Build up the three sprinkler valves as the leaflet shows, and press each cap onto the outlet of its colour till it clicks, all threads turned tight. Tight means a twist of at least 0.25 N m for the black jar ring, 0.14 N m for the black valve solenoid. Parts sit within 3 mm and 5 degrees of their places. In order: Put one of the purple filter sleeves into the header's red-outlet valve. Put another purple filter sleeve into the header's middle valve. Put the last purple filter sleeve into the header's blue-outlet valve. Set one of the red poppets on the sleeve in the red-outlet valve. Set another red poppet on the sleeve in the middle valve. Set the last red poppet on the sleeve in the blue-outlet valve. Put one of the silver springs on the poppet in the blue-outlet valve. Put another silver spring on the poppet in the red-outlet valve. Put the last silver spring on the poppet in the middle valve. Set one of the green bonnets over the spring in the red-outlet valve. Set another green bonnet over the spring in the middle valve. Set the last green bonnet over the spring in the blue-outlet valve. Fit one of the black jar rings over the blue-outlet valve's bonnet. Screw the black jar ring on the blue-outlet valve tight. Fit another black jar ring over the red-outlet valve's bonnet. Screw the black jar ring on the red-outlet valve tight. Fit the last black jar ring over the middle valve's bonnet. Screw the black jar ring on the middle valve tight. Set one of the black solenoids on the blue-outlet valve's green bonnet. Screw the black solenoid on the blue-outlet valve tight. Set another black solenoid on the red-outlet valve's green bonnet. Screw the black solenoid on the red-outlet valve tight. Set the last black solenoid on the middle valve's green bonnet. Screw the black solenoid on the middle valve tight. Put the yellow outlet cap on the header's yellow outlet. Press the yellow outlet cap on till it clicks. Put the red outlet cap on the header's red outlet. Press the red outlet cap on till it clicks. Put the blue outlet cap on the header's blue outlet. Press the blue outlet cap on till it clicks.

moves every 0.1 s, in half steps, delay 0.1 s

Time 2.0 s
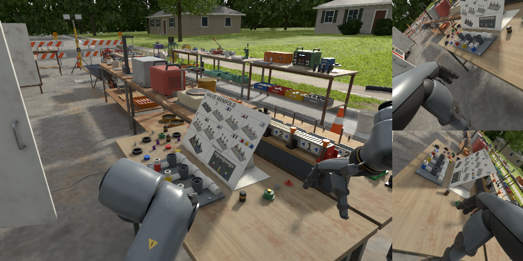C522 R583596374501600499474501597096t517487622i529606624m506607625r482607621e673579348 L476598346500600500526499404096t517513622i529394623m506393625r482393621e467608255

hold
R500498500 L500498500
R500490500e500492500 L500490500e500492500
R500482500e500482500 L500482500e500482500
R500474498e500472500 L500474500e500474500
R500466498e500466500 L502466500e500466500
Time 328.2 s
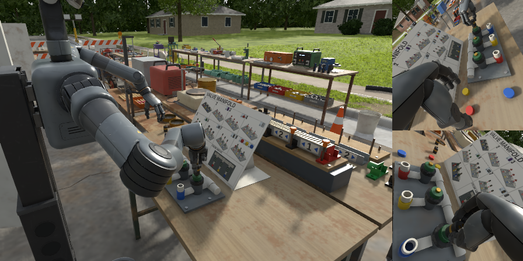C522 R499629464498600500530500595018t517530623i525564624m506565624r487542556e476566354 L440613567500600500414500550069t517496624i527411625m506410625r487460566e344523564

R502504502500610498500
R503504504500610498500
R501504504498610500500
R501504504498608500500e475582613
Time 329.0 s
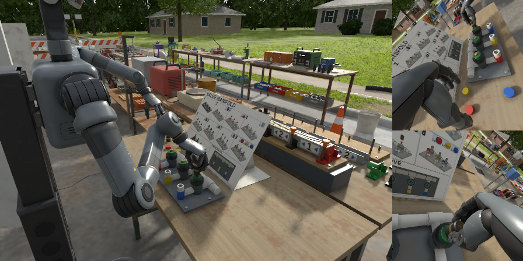C522 R500629466499600500597501476018t518530623i525565624m506565624r487542556e458605387 L440613567500600500414500550069t517496624i527411625m506410625r487460566e344523564

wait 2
Rt502524491i499487496m500487495r500501500
R499500496t501509498i500495499m500495499
Rt500499500i500501500m500501500r500499500
R499500496500498500500t500499500i500501500r500499500
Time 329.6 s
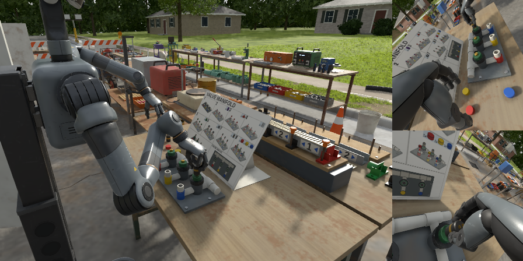C522 R500629466499600500597501474020t518529624i525565625m506565624r486543556e458605387 L440613567500600500414500550069t517496624i527411625m506410625r487460566e344523564

Rt500499500i500502500m500502500
R498500498500494500500t500499500i500502500m500502500
R498500498500476500500t499495500i500505500m500505500r500500501
R500500498500454500500t499491500i501508500m500507500r500499505e517474448
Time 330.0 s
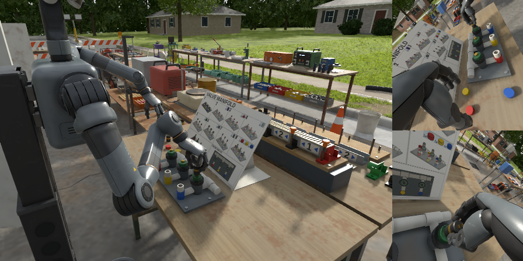C522 R500629466500600500598501478025t518527624i525568625m506568624r487542556e458604384 L440613567500600500414500550069t517496624i527411625m506410625r487460566e344523564

R500498498500428500500t499493500m500505500r500500506
R500498498500404500500i500502500m500503500r500500506
R499498496500394500500t499500500r500499505e531414396
R500496498502392502500r500499504
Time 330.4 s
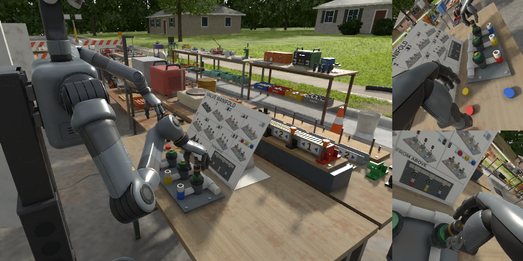C522 R500629465500600499593501537038t517519624i526575625m506573624r487541563e464591365 L440613567500600500414500550069t517496624i527411625m506410625r487460566e344523564

R500496498502390502500r500499503
R500496498502392500500
R500496500502400500500
R504496499500408502500
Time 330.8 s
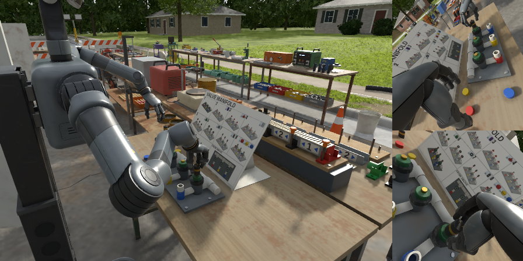C522 R499629464500600499537501593037t516520624i526574625m506574624r487540566e475567354 L440613567500600500414500550069t517496624i527411625m506410625r487460566e344523564

R506496497500412502500
R506496499500412502500e544460530
R504496499500412502500
R502496502500404502500
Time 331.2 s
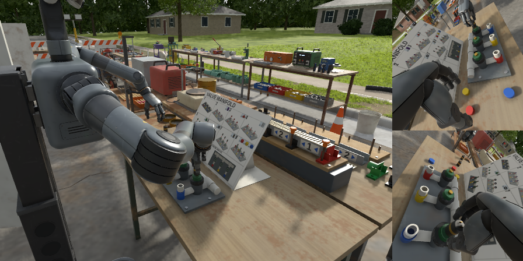C522 R500629464500600499471501596037t516520624i526574625m506574624r487540566e486557361 L440613567500600500414500550069t517496624i527411625m506410625r487460566e344523564

R502496502500394502500
R500494502500390502500
R503494504500396502500
R503496504498418502500
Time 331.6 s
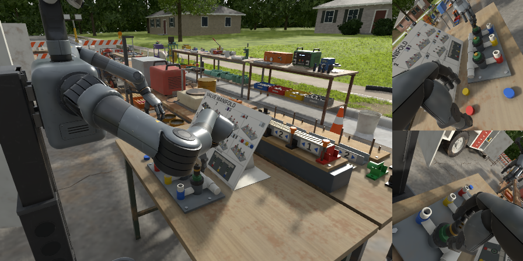C522 R501628464500600501412500547037t516520624i526574625m506574624r487540566e494563377 L440613567500600500414500550069t517496624i527411625m506410625r487460566e344523564

R500498502498442500500
R498498500500468500500
R500498500
hold
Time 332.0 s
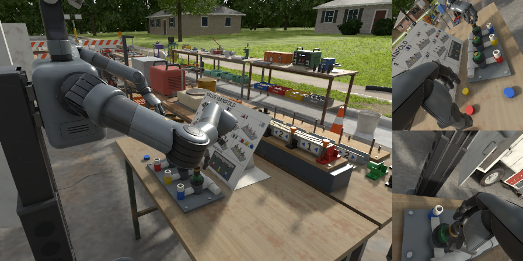C522 R501627464499600501401499512037t516520624i526574625m506574624r487540566e496565384 L440613567500600500414500550069t517496624i527411625m506410625r487460566e344523564

hold
Rt500504500i500496500m500497500
R500500500500498500500t500505500i500495500m500495500
Rt500505500i500495500
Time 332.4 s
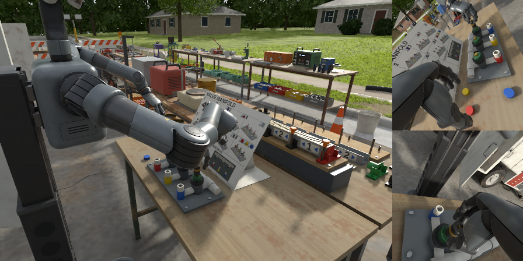C522 R501627464499600501401499512034t516522624i526572625m506572624r487540566e496565384 L440613567500600500414500550069t517496624i527411625m506410625r487460566e344523564

R502500500t500505500i500495500m500499500
R502500500500502500500t500505500i500495500m500501500
Rt500504500i500499500
Rt500504500
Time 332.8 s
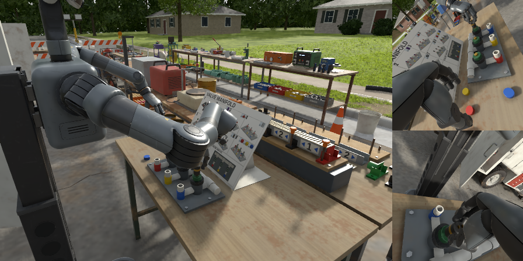C522 R501627464499600501401499512025t517528624i525567625m506571625r487540566e496565384 L440613567500600500414500550069t517496624i527411625m506410625r487460566e344523564

R502500500500506500500t500504500
R500500500500524500500t500505500
R498500498500546500500t500505500
R496502499500574500500t501505499i500496499m500497499
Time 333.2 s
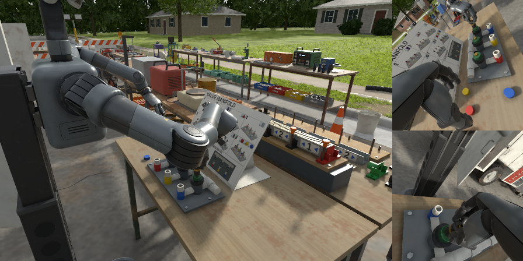C522 R501627464499600500403499525022t516532624i525568625m506572625r487540566e494564380 L440613567500600500414500550069t517496624i527411625m506410625r487460566e344523564

R496502499500596500500t502516494i499489497m500491497r500500498e471474422
R496502499502606500500t504527488i499484495m500485495r500500497
R496504501502606498500t504530486i499482494m500485494
R498502502502598498500m500485495r500500497
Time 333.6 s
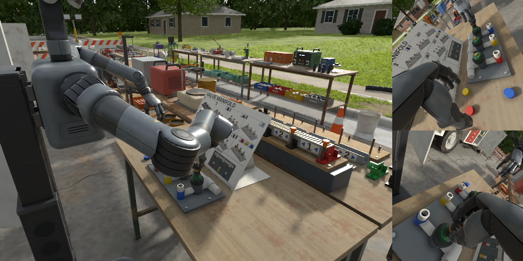C522 R500628464500600500445500583018t516534623i525567625m506570624r487540564e487558363 L440613567500600500414500550069t517496624i527411625m506410625r487460566e344523564

R498502502502590500500r500500497e458504453
R499502504502588502500e450542463
R501502504500588500500r500500497
R501504504500592500500
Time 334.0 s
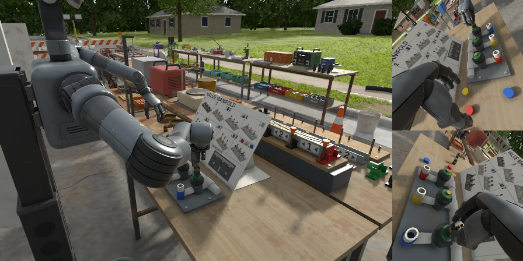C522 R499628464499600500510500599018t516534623i525567624m506570624r487540561e477564354 L439613567500600500414500550069t517496624i527411625m506410625r487460566e344523564

R503504504500600500500
R503504504500606500500t505530487i499484495r500501498
R505504503500610498500
R507504503498610500500
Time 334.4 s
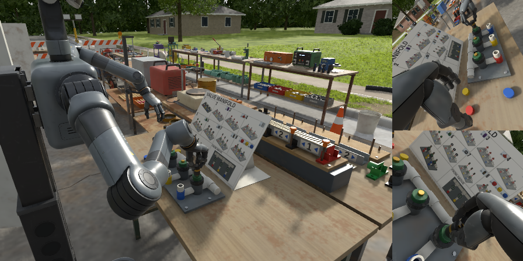C522 R499628465499600501576500565018t516533623i525566624m506570624r487541558e464588361 L439613567500600500414500550069t517496624i527411625m506410625r487460566e344523564

R507506503498608500500r500501499
R507506503498604500500e476570610
R504506501498584500500
R504506499496558501500
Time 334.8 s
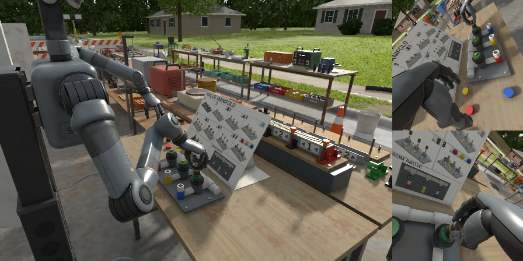C522 R499628467500600502600501492018t516533623i525566624m506569624r487542557e458604383 L439613567500600500414500550069t517496624i527411625m506410625r487460566e344523564

R504506497496530503500
hold
hold
Rt503522492i499489497m500491497r500501499
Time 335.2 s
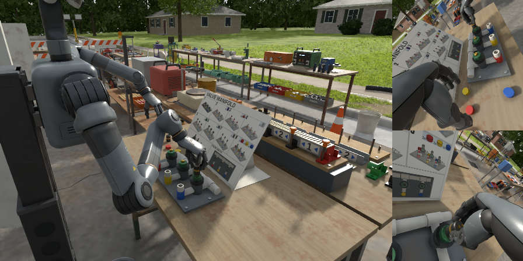C522 R500628467500600501596501473018t516533623i525566624m506569624r487542557e457606388 L439613567500600500414500550069t517496624i527411625m506410625r487460566e344523564

Rt501507498i500497499m500497499r500501500
Rt500499500i500501500m500501500r500499500
R501506496498498500500t500499500i500502500m500501500r500499501
Rt500499500i500502500m500502500
R500504498498494502500t500499500i500503500m500503500
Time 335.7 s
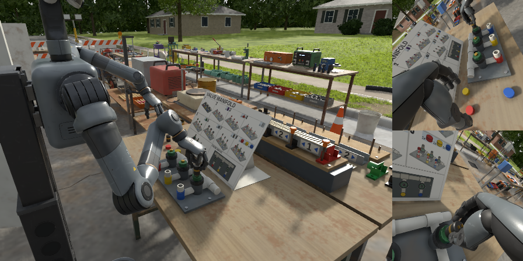C522 R500628466500600501596500473023t516529624i525568624m506570624r487542557e457605388 L440613567500600500414500550069t517496624i527411625m506410625r487460566e344523564

R500502498498476502500t500493499i501506500m500507500r500500502
R500502498498454500500t500489499i501507500r500499505
R499500496500428500500t500489499i500504500m500503500r500498506e523458418
R497498496500404500500t500495500i500501500m500499500r500499506
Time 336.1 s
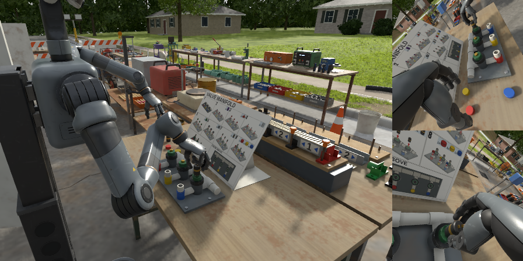C522 R500629466499600500600501507039t516520623i526575624m506577624r487541562e460600377 L440613567500600500414500550069t517496624i527411625m506410625r487460566e344523564

R497498494500392500500i500499500m500497500r500500504
R499498496502392502500t500501501r500500503e535402406
R499498496502392502500
R499498496500392502500
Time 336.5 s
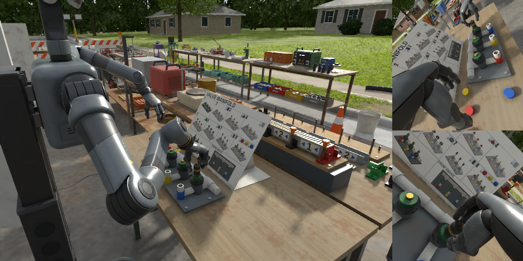C522 R499629465499600499563501577038t516519623i526574624m506574624r487540566e468580357 L440613567500600500414500550069t517496624i527411625m506410625r487460566e344523564

R502498498500398502500
R506496499502406502500
R508498498502412502500
R506496497502414500500
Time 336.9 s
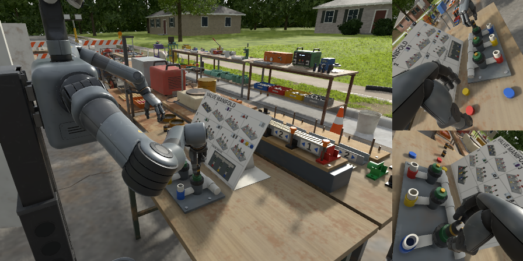C522 R500629464499600499496501600038t516519624i526574624m506574624r487540566e481559356 L440613567500600500414500550069t517496624i527411625m506410625r487460566e344523564

R504496497500412500500e537496542
R504496501500402502500
R503496504501394504500
R503496504500390502500
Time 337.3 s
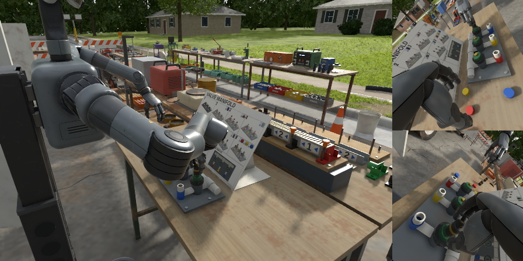C522 R501628463500600500431500572038t516519624i526574624m506574624r487540566e489561368 L440613567500600500414500550069t517496624i527411625m506410625r487460566e344523564

R503496504500396500500
R501496504498416500500
R500496502498440500500
R500498500498468500500
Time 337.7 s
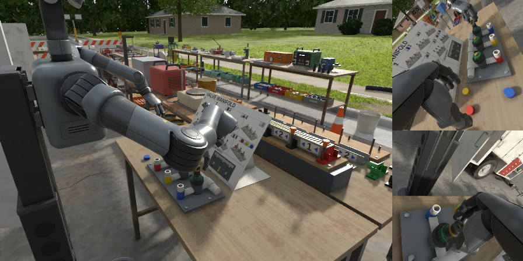C522 R501628464500600501401500517038t516519624i526574624m506574624r487540566e495565383 L440613567500600500414500550069t517496624i527411625m506410625r487460566e344523564

hold
hold
R500500500500500500500t500503500i500498501m500498501
R500500500500498500500t500505500i500496501m500496501
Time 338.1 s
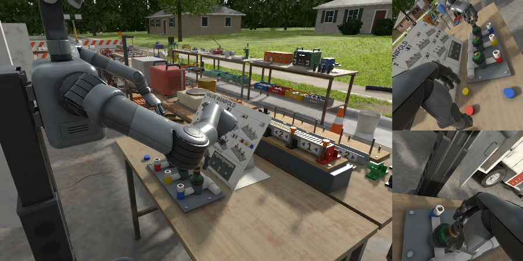C522 R501628464500600500401500513037t516520624i526574625m506574624r487540566e496565384 L440613567500600500414500550069t517496624i527411625m506410625r487460566e344523564

Ri500495500m500496500
Rt500505500i499493500m500494500
R500500500500502500500t500505500i499493500m500500499
R500500500t500505500i499494500
